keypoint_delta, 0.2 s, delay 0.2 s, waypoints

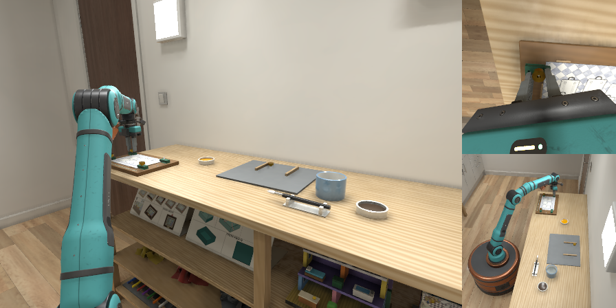R -535 289 1371, 0 100 0, 93 0 -36, 25. Base. Camera 1180, 0 23 97, 100 2 0

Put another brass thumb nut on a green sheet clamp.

R500501501537500502461500495 B500500500
